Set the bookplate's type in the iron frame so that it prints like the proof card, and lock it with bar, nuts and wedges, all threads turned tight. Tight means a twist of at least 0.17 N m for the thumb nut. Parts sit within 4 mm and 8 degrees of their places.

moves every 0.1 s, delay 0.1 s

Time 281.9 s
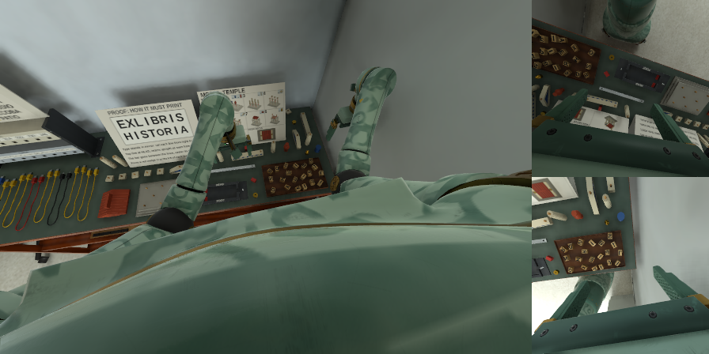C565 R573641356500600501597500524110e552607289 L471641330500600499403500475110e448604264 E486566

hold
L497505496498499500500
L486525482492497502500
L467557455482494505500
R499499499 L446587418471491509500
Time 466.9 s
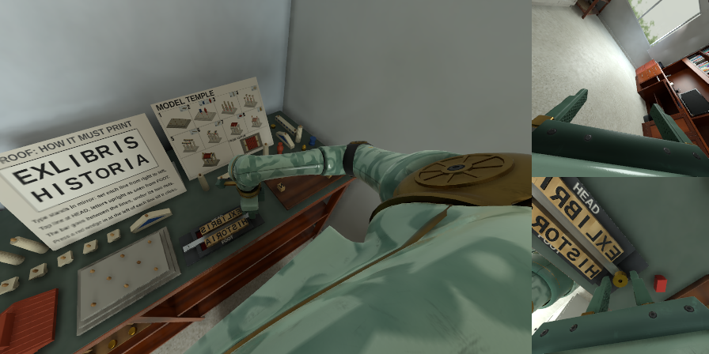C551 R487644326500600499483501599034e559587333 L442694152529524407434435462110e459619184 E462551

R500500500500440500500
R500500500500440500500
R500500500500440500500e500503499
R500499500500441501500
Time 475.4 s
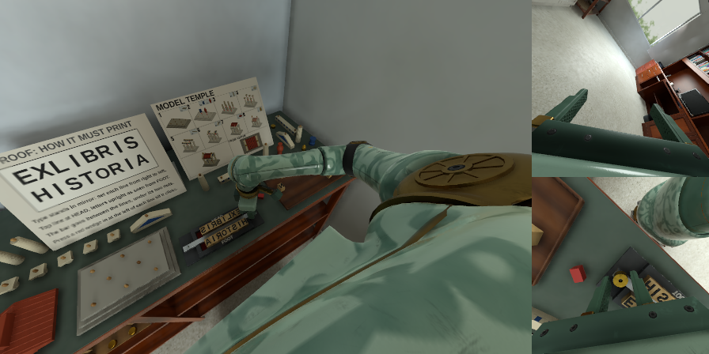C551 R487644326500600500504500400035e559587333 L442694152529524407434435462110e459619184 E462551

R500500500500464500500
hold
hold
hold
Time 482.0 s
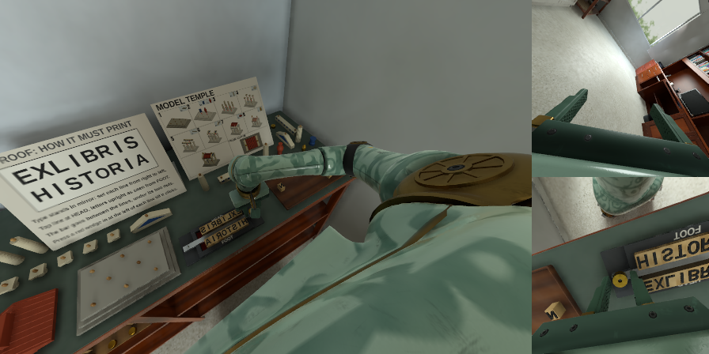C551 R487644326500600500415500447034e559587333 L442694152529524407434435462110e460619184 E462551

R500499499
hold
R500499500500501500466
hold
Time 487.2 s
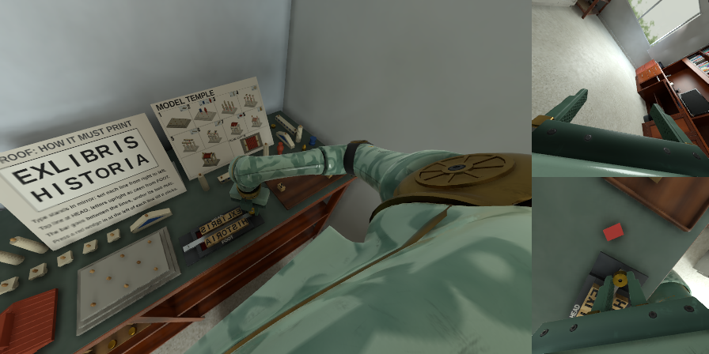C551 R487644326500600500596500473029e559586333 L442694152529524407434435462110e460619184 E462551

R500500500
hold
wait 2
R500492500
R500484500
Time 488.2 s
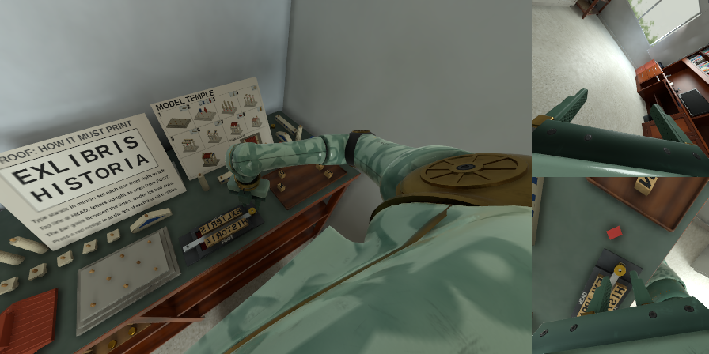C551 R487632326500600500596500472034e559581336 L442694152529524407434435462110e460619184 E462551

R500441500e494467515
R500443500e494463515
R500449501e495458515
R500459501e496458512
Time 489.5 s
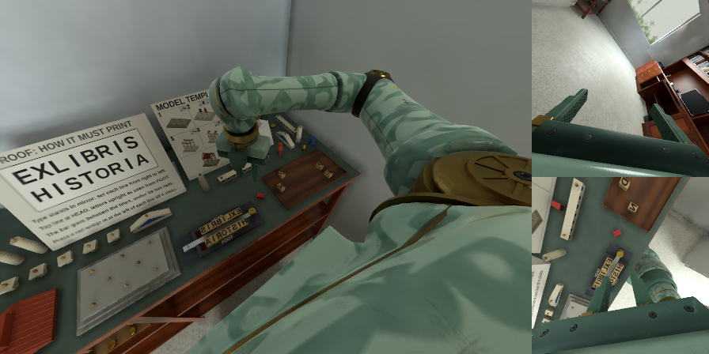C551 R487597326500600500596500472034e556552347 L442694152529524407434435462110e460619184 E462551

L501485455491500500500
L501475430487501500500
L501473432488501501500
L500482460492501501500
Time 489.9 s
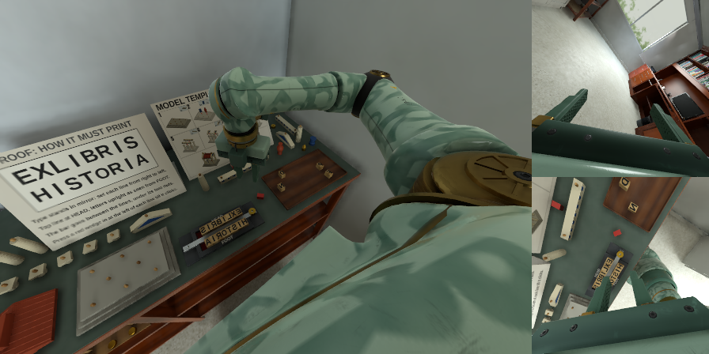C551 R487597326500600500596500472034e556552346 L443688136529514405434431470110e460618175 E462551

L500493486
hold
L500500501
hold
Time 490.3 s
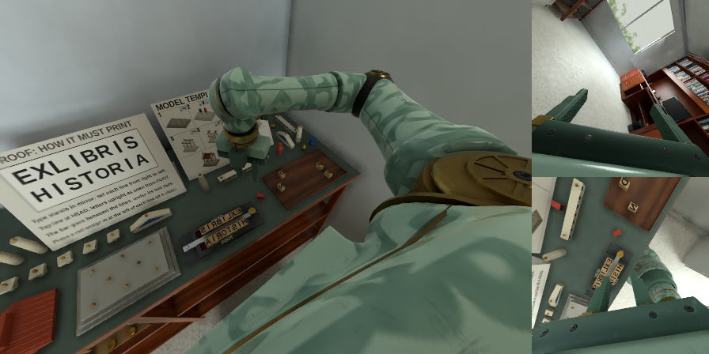C551 R487597326500600500596500472034e556552346 L443683125528508404434429475110e461616170 E462551

B500497505
B499489516
B499478532
B500467548
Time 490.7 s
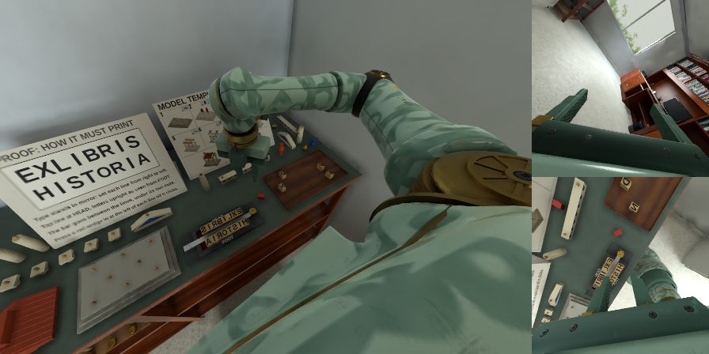C551 R488597326501600500596499472034e556552347 L443684126528508404434429475110e462616170 E462551

L501498501500500500500 B500459560
L500499501 B500453567
B501451571
B501451571
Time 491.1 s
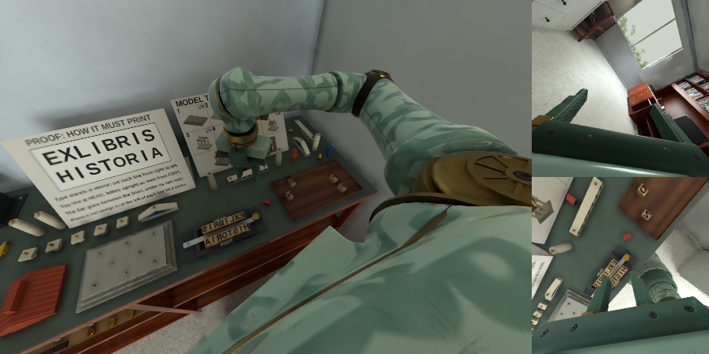C551 R487597326500600500596500472034e556552347 L443683126528508404434429475110e461616170 E462551

B500455566
B500461557
L500500499 B500470544
B500480529
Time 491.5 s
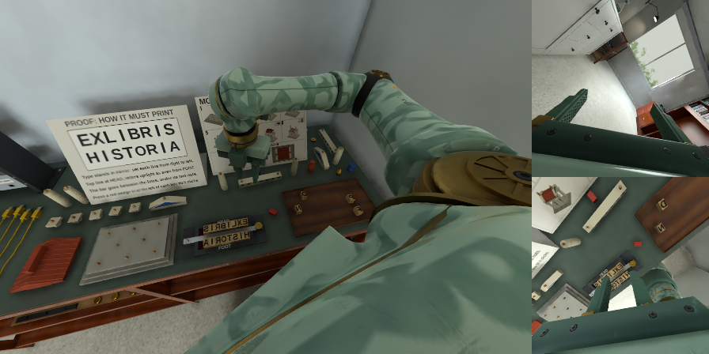C551 R487597326500600500596500472034e555552346 L442683126528508404434429475110e461616170 E462551

B500491513
hold
hold
hold
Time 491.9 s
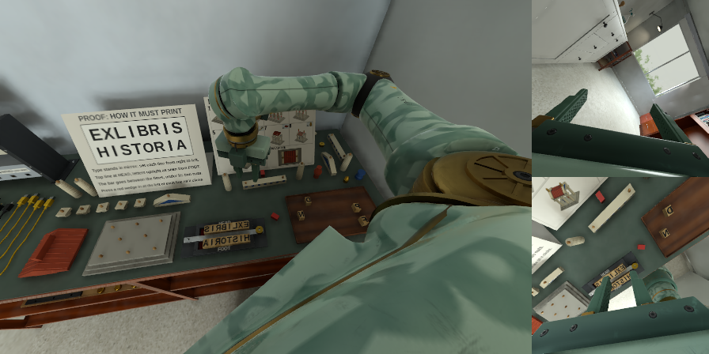C551 R487597326500600500596500472034e555552346 L443683126528508404434429475110e461616170 E462551

hold
hold
R500504500e500496502 L500503500e502504503
R500510500e500495503 L500509499e504511507
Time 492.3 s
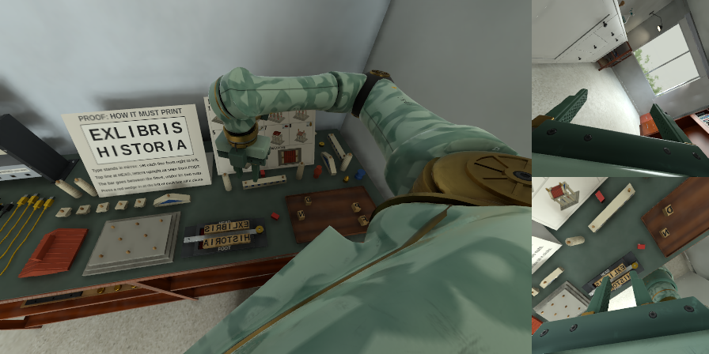C551 R487597326500600500596500472034e555552346 L443683126528508404434429475110e461616170 E462551

R500517500e500499505 L501516499e504518509
R500522501e499505505 L501522500e501522510
R500528500e499510505 L500527500e496524512
R500525500499500500500e498513505 L500525500e496523510
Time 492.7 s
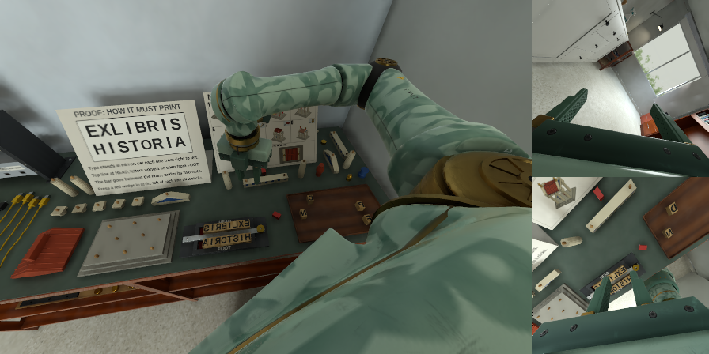C551 R489598324500600500596500472034e557546347 L444684124528508404434429475110e463617172 E462551

R500520500e498513505 L500520500e500520506
R500519500e497513505 L501519500500500500500e501520505
R501520500e497514505 L500520500e500521506
R500520500e497515506 L500521500e500521506
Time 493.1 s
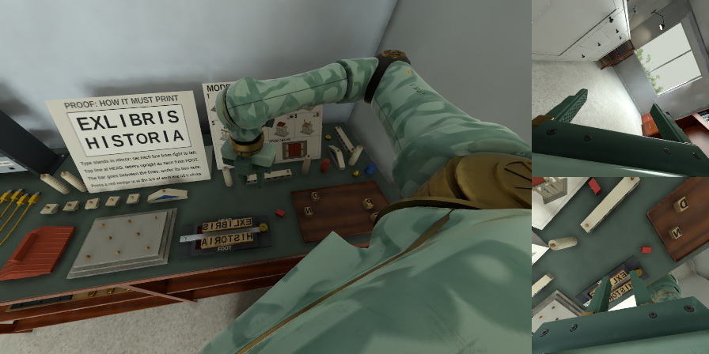C551 R491599322500600499596499472034e558543346 L446685121528507404434429475110e464617172 E462551

R500520500e497516506 L500520500e500521506
R500520500e497515506 L501520499e500520506
R501519500e497514506 L500520500e500520506
R501519500e497514506 L500520500e501520506
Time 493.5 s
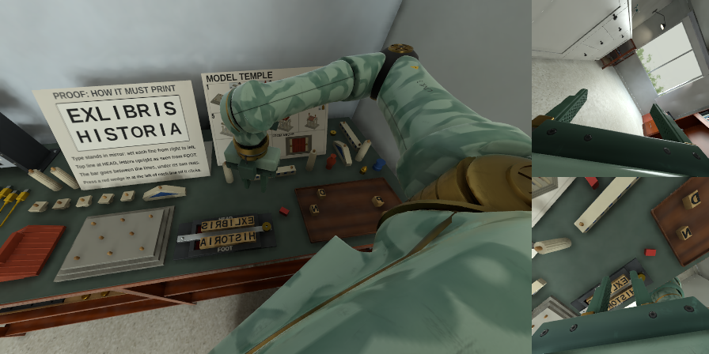C551 R493599318500600499596499472034e560540345 L449684118528507404434429475110e467617172 E462551

R500519499e496515506 L499520500e501521506
R500518499e496514506 L500520500e502521507
R501515499e496512506 L500517501e505520507
R501509500501500500500e497505504 L500512501e506515507
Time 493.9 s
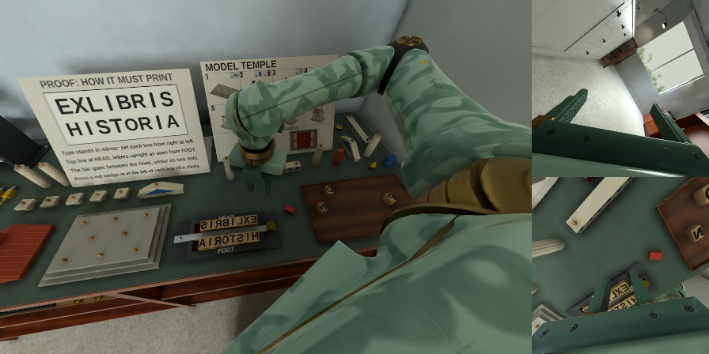C551 R496598315500600499596499472034e562537344 L451684114528507404434429475110e470616171 E462551

Re498498502 Le504507505
hold
hold
R500501499
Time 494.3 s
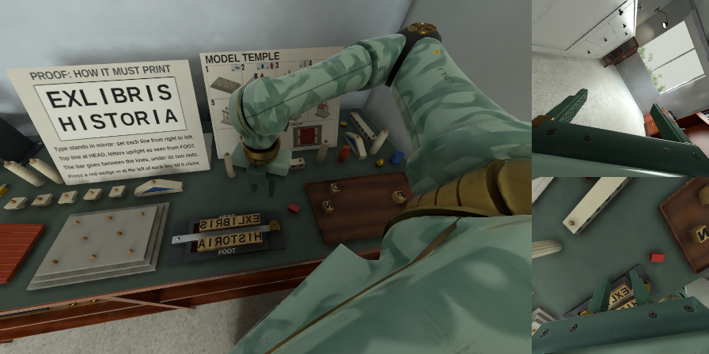C551 R498595313500600500596500472034e562533343 L453682113528508404434429475110e473615171 E462551

hold
R500498499
R501491500500498500500
R502482502500496500500
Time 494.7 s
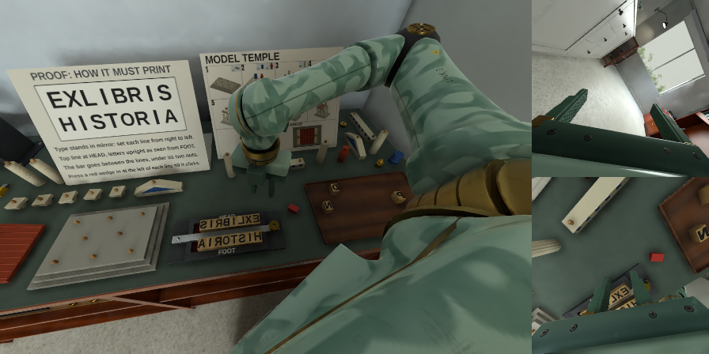C551 R497595313500600500596500472034e562533343 L453682113528507404434429475110e473616171 E462551

R505470505500494500500
R509461511500492500500 L500500500
R516455519500489500500
R524454527500486500503
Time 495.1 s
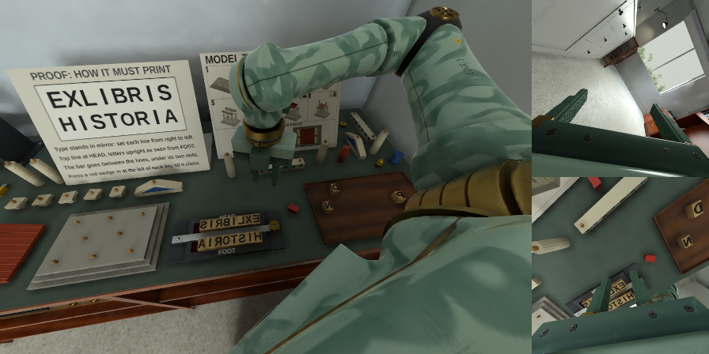C551 R500584315500600500598500480034e567527341 L453682113528507404434429475110e473616171 E462551

R531457534500484499500
R536463539499483499500
R540471543499481499500
R542479546500480499500
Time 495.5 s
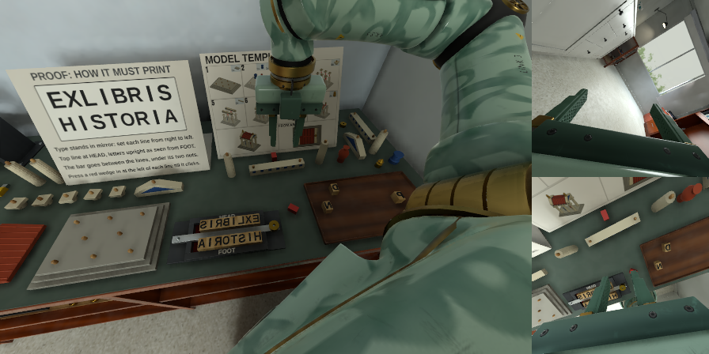C551 R511566328500600500600500502037e582524336 L453682113528507404434429475110e472616171 E462551

R544487549501479499500
R545493550500479499500
R546498550500479499500
R546500550501479500500
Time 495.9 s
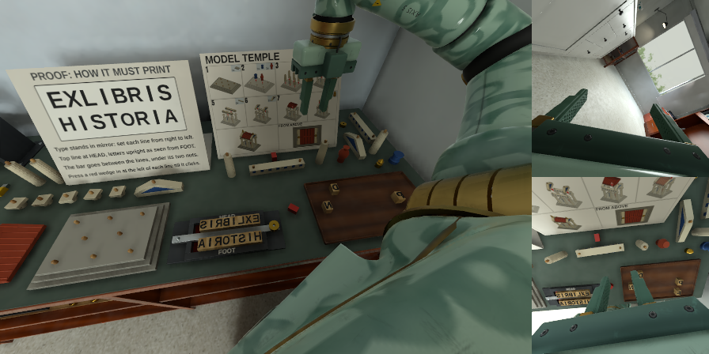C551 R529560348500600499595501531037e594530330 L453682113528507404434429475110e472616171 E462551

R546501550501478499500
R546501551501478499500
R545504551500478499500
R544508550500479499500
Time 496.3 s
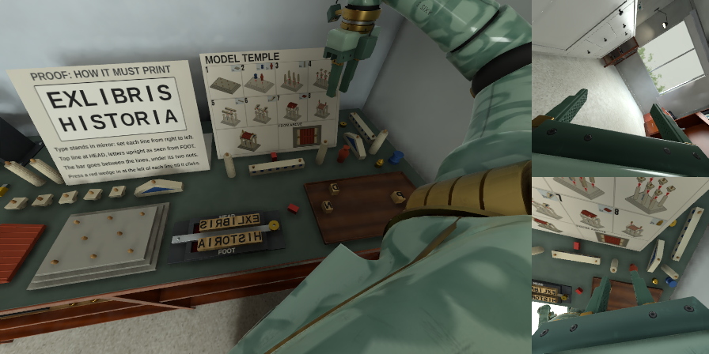C551 R547560368499600499581501559037e599534327 L453682113528507404434429475110e472616171 E462551

R544514550501479499500
R542521548501480499500
R539529545501481499500
R535537542501482499500
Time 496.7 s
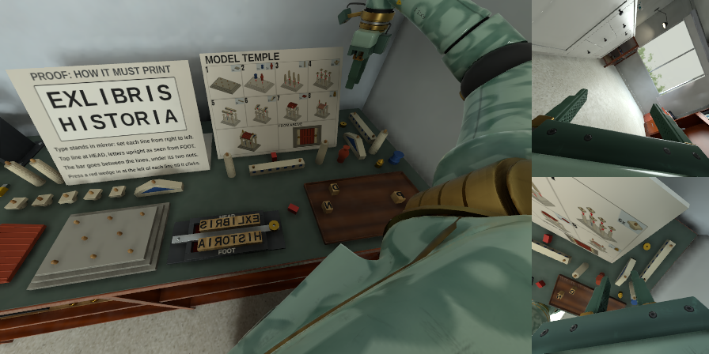C551 R565565389499600499560502580037e596536330 L453682113528507404434429475110e472616171 E462551

R531545539501483499500
R523551532501484499500
R511553520501486499500
R501551510501489499500
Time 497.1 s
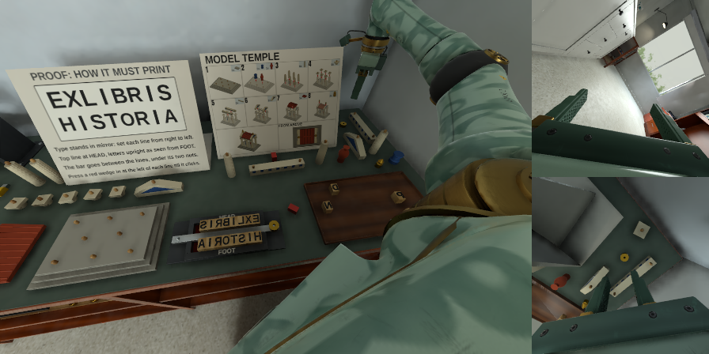C551 R577582405499600498538502592037e587540335 L453682113528507404434429475110e472616171 E462551

R499543503501493499500
R499535500
R500526499501499500500
R500518499
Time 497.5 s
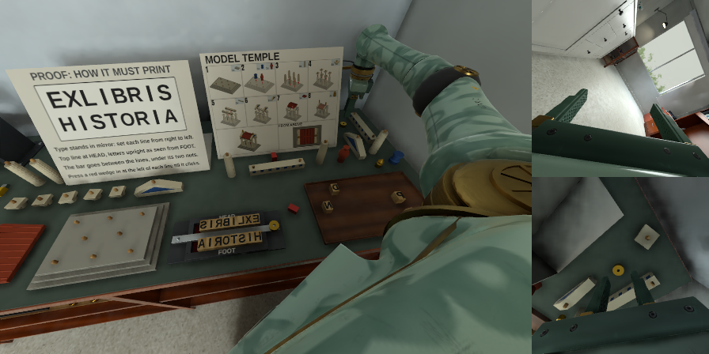C551 R577600407500600499528501596037e585547336 L453682113528507404434429475110e472616171 E462551

hold
R500502500
hold
R500500500
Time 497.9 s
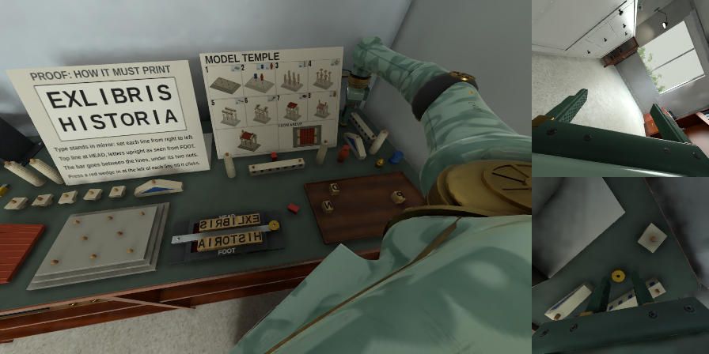C551 R577605407500600500528500596037e586548336 L453682113528507404434429475110e472616171 E462551

R501501499
R501503496
R502506494
R502509496
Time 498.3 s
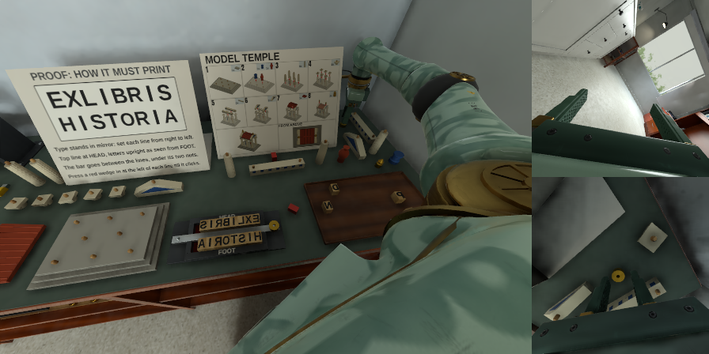C551 R577606407500600500528500596037e586548335 L453682113528507404434429475110e472616171 E462551

R501511499
R499510500
R500507499
Re500497501
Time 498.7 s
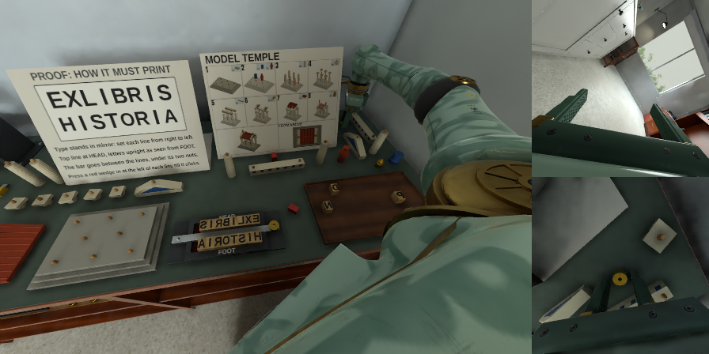C551 R577610406500600500528500596037e587550335 L453682113528507404434429475110e472616171 E462551

hold
hold
R500500500500500500463
hold
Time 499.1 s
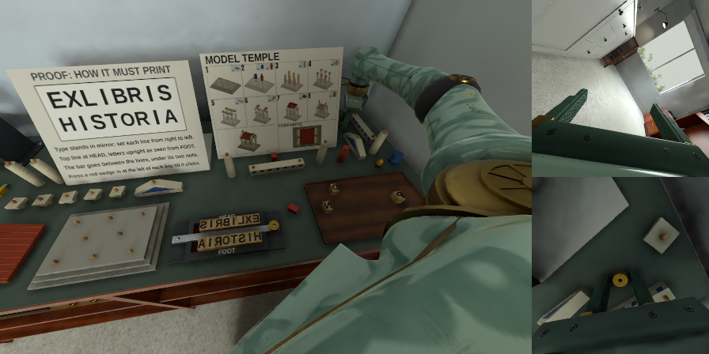C551 R578611406500600500528500596037e587549335 L453682113528507404434429475110e472616171 E462551

hold
hold
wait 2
R500491500
R500482500
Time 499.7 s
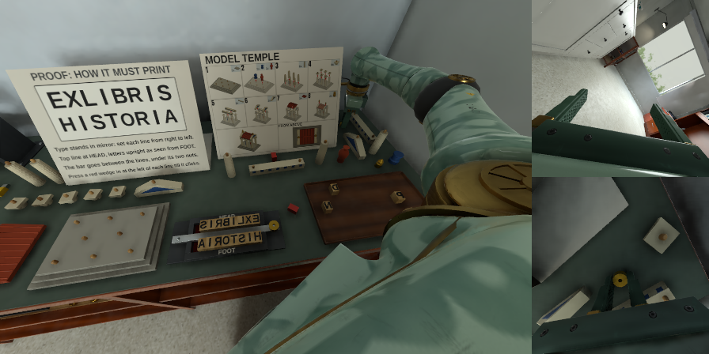C551 R578611406500600500528500596024e587549335 L453682113528507404434429475110e472616171 E462551

R500471500
R500465500
R500462500
R500461500
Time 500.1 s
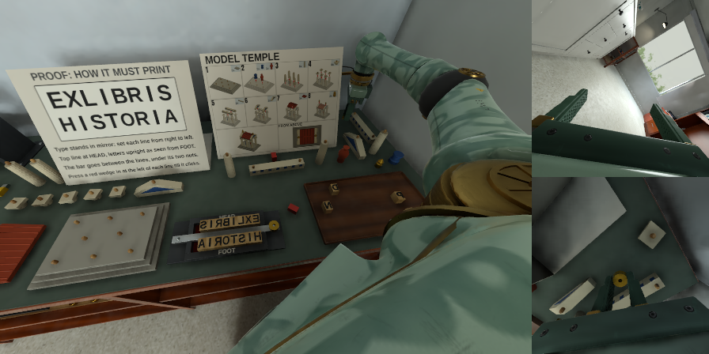C551 R578600406500600500528500596024e588546335 L453682113528507404434429475110e472616171 E462551

R500460499500501500500
R499460496500502500500
R493457487500505499500
R484454476500508499500
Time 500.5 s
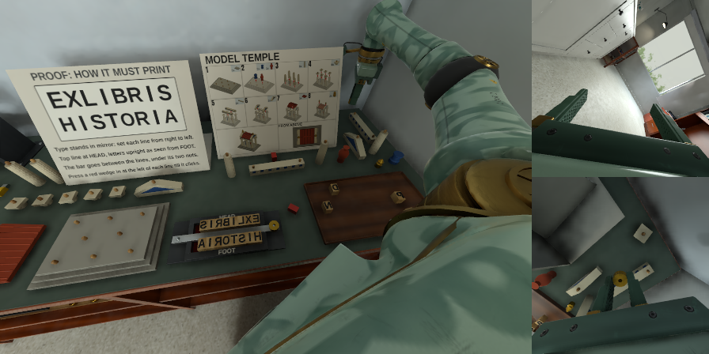C551 R577584405500600500529500596024e588541335 L453682113528507404434429475110e472616171 E462551

R472461464500511500500
R462473457500513500500
R454486452499514500500
R450495451498515501500
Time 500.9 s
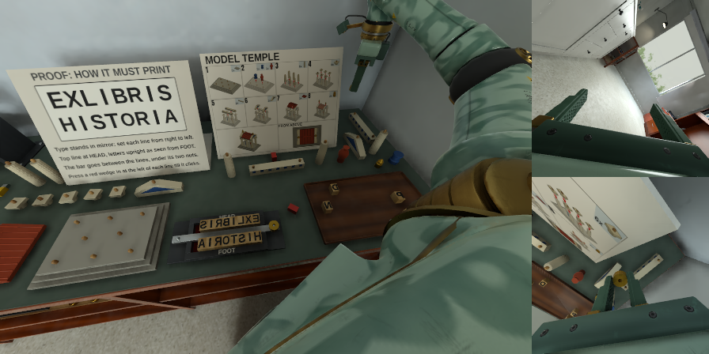C551 R567568392501600502542498591024e595538330 L453682113528507404434429475110e472616171 E462551

R449500451498516501500
R448500452499516501500
R447500451499517501500
R446501451499518501500
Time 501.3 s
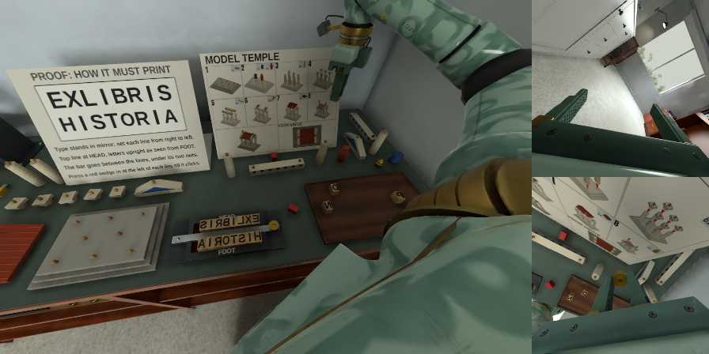C551 R547567373501600501561499579024e598537328 L453682113528507404434429475110e472616171 E462551

R446501452499518500500
R446500453499518501500e475486515
R445500452499519501500
R446500452499519501500
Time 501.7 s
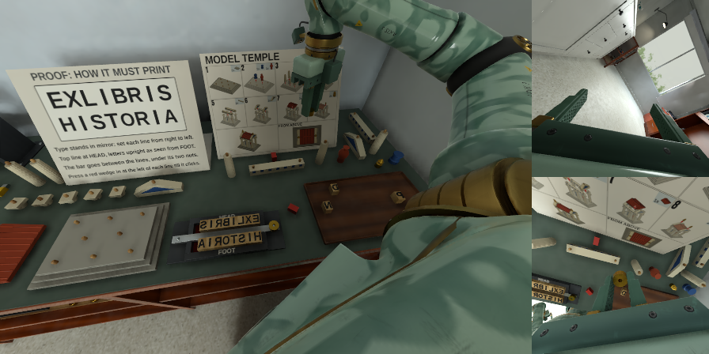C551 R525567353501600501579499561024e590533333 L453682113528507404434429475110e472616171 E462551

R446501453499519501500
R446501453499519501500
R445500453499519501500
R445500453499518501500
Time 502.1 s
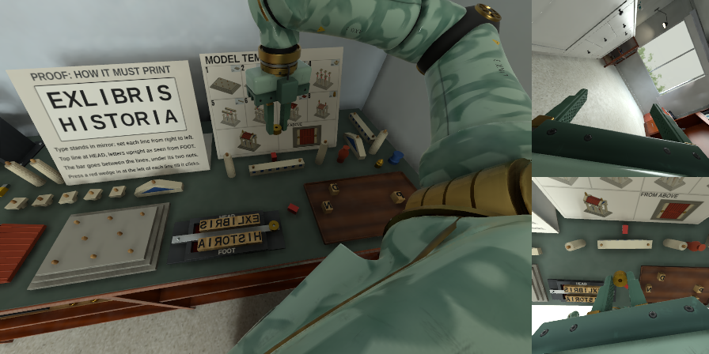C551 R503567335501600501593499538024e573526339 L453682113528507404434429475110e472616171 E462551

R446500454499518501500
R446502454500518501500
R446506453500517501500e434485492
R447511454499516501500e435492488
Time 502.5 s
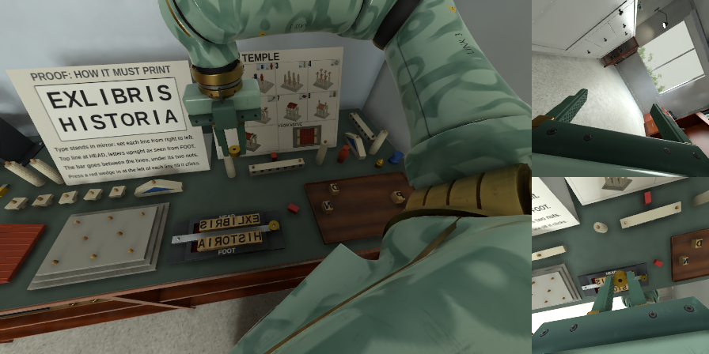C551 R481567316501600501599499513024e548516340 L453682113528507404434429475110e472616171 E462551

R448520456499516501500e436499485
R451529459499515501500e440504481
R457539463499514501500e447504479
R464546468500512501500e453502476
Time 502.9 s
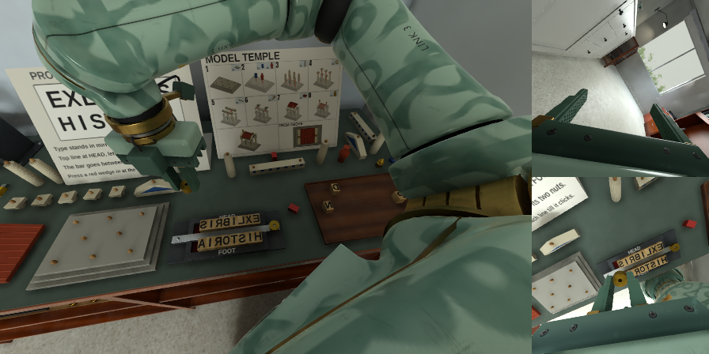C551 R460574298501600500600499490024e522514334 L453682113528507404434429475110e473615171 E462551

R475547477500510501500e465505481
R484543486499508502500e475507486
R493533493499505502500e487508494
R497523496500503501500
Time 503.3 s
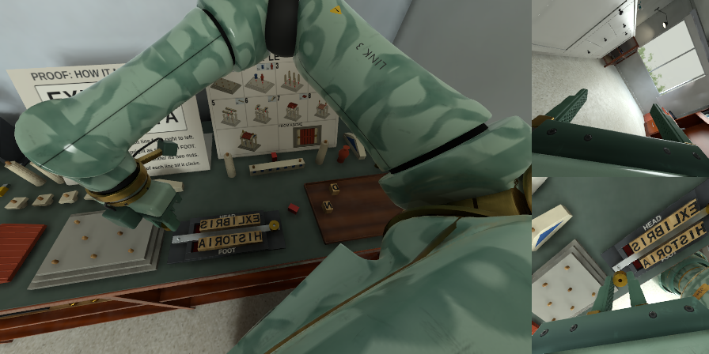C551 R449593289501600500597499475024e506515325 L453682113528507404434429475110e473616171 E462551

R499511497
R500504499500501500500
hold
R500500500
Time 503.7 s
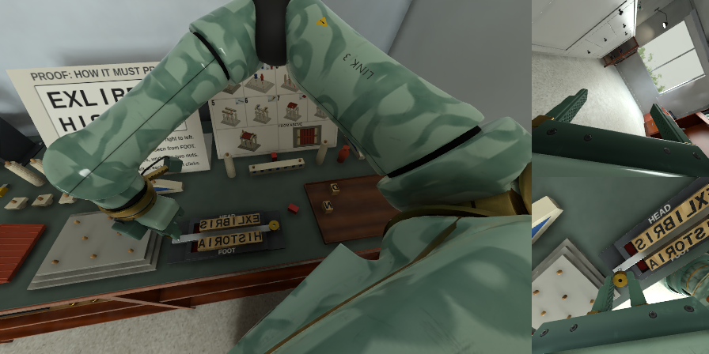C551 R448599288500600500596500473024e504518324 L453682113528507404434429475110e472616171 E462551

R500501499
R500507499
R500513499
R500513500
